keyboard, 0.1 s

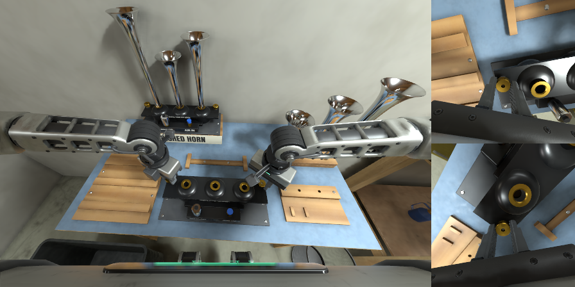R 153 452 193, 0 100 0, -76 0 64, 25. L -157 451 209, 0 100 0, 89 0 -46, 25. Base. Head 0 52. Camera 517, 0 78 62, 100 0 0

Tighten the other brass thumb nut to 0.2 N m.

R> e13 x12 L> e13 x13
